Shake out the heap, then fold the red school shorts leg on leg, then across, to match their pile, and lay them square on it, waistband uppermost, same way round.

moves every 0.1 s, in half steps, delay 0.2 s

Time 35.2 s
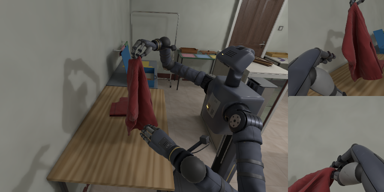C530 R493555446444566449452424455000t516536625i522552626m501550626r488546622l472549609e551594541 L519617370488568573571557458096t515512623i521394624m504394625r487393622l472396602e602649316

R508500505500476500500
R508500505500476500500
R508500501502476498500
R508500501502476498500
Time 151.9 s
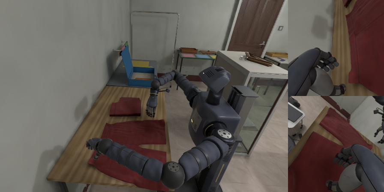C530 R525675490500600500481500402047t515516624i521578625m504578625r487578622l472580609e576628576 L437680399458591500531514406047t515484624i521422626m504422625r488422621l473420609e532636339

R504500480500498500500t500505500i500495500m500495500r500495500l500495500 L500502500500502500500t500495500i500503500m500502500
R506500460i500495500r500495500l500495500 L498502500t500500501i500501500m500501500
R507500442500498500500t500504500i500496500m500496500r500496500l500496500 L498502500502502500500t500495500i500503500m500502500r500501500
R509502426500498500500m500499500 L498502500502504502500t500501500i500500499
R509502418500498500500t501512498i500493499m500497499 L498504500502504502500
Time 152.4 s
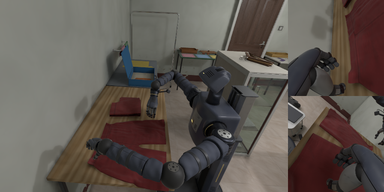C530 R526675484500600500482500402038t515520624i521573625m504573625r487573622l472575609e570626574 L437680399458591501530514406044t515482625i521424626m504423625r488423622l472421609e532636339

R511504414500496500500t500502500i500498500m500499500 L496504500502504502500
R511504414t500510498i500494499m500496499 L496506500502504500500i500499500
R511504414500498500500t499495501i500503501m500500501e429470439 L498508500502504500500
R509504416498498500500e435466433 L498506502502504502500
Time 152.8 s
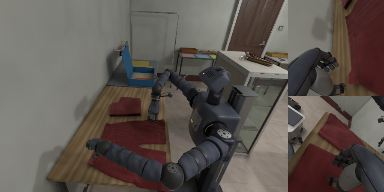C530 R528675466500600501484501401028t516527624i521568625m504571625r487572622l472574609e554620563 L436681399457590503527516405043t515483624i521424625m504424625r488423622l472421609e532638340

R509504416498496500500 L496506500502504502500
R509506416 L496506500502504502500
R509508418500498500500 L498510500502504500500
R507508418500498500500e451480416 L498510500502504500500
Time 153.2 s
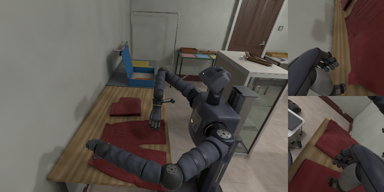C530 R530676448500600500487500401033t515523624i521571626m504571626r487572622l472574609e540614548 L436682399456590506523518404044t515483624i521424625m504424625r488423622l472421609e531641341

R507506418498496500500e459480414 L498510500
R509508418e463486414 L498508500502504502500
R509508418500498502500 L496508500502504502500
R507508418500498502500 L496510500502504502500
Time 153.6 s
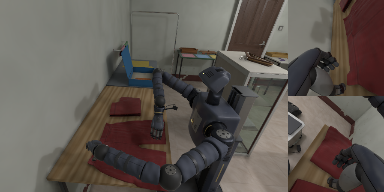C530 R532678430501600500489501401033t515523624i521571626m504571626r487572622l472574609e530610529 L435684399456590508521519404044t515483624i521424625m504424625r488423622l472421609e531643341

R505510420498498500500 L496510502
R505512420498498500500e481504418 L496510502500502500500
R505514420e487502414 L498510502
R507518420e489510414 L498512500
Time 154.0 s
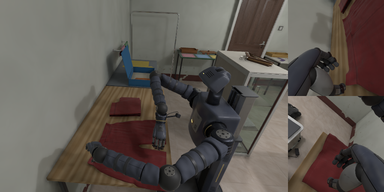C530 R533680412500600501490501400033t515523624i521571626m504571626r487572622l472574609e525610511 L434686399456589510518520404044t515483624i521424625m504424625r488423622l472421609e530645343

R507524420e491516418 L498514498
R505528420e491534420 L496516500
R503530422e489560428 L496518502
R503532424e489580434 L496516502
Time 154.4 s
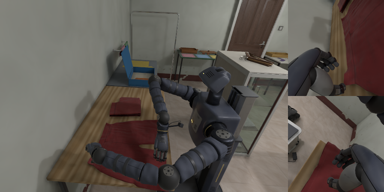C530 R535685395500600501491501400033t515523624i521571626m504571626r487572622l472574609e523614492 L433689399456589510518520404044t515483624i521424625m504424625r488423622l472421609e530646344

R503530430e494586444 L496514502
R503528440e500578452 L498512500
R504520458e504558462 L500510500
R502512476e504532478 L500506500
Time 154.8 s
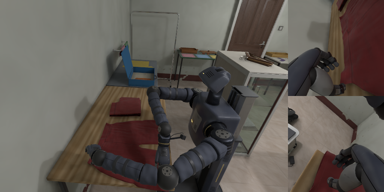C530 R535691379500600501491501400033t515523624i521571626m504571626r487572622l472574609e521631479 L433693400456589511518520404044t515483624i521424625m504424625r488423622l472421609e529648345

R500504490e502516490 L500502502
R500500498
hold
hold
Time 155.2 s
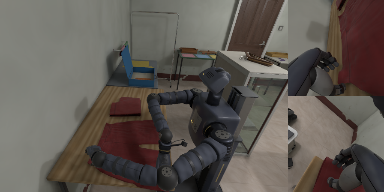C530 R536693374500600500491500400033t515523624i521571626m504571626r487572622l472574609e522636476 L432694400456589511518520404044t515483624i521424625m504424625r488423622l472421609e529649345

R500504500 L498504500
R500508500e498518500 L498508500
R502514500e500532504 L496514500
R500518502e500534502 L494518500
